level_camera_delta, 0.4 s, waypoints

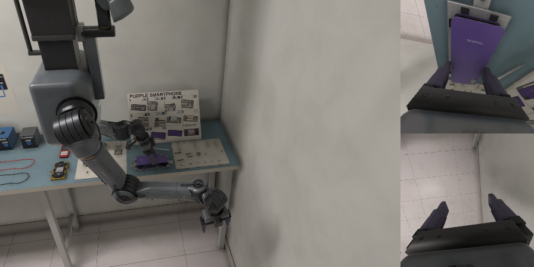R 95 1050 859, 6 97 25, 96 -13 26, 94. L -220 1062 1314, 32 95 7, -20 0 98, 74. Base. Camera 1106, 2 56 83, 100 -3 0

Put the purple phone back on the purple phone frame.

R500500500 L499507499500500500496
